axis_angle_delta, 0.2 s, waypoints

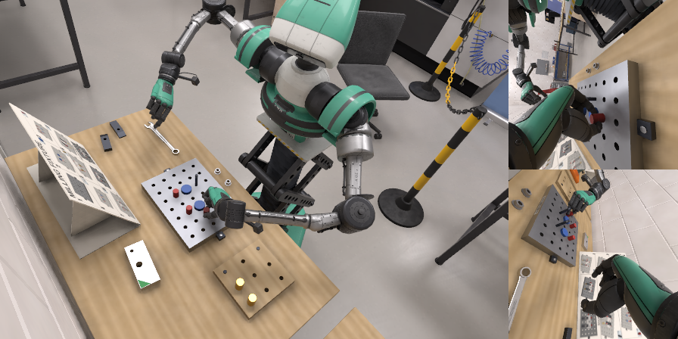R 444 -263 159, 57 -3 -82, 36 90 22, 32, tips 15 14 124, 15 79 125, 6 44 74, -10 40 67, -22 39 60. L 468 89 52, 35 -41 -84, 75 66 -1, 8, tips 16 -30 124, 16 -60 125, 7 -45 63, -10 -42 56, -22 -42 51. Base. Camera 850 564 970, -51 -43 -75, -75 64 14

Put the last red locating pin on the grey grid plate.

right position: 0.0 0.0 0.0; rotation: -0.23 -0.97 0.09 0.5; gripper: 3.3; thumb: 0.0 0.0 0.0; index: 0.0 0.0 0.0; middle: 0.0 0.0 0.0; ring: 0.0 0.0 0.0; little: 0.0 0.0 0.0
left position: 0.0 0.0 -0.2; rotation: 0.17 -0.97 0.15 0.1; gripper: 0.0; thumb: 0.1 -1.0 -0.3; index: 0.1 0.7 -0.2; middle: 0.0 0.0 0.0; ring: 0.0 -0.1 0.0; little: 0.0 0.0 0.0
base: 0.0 0.0 0.1
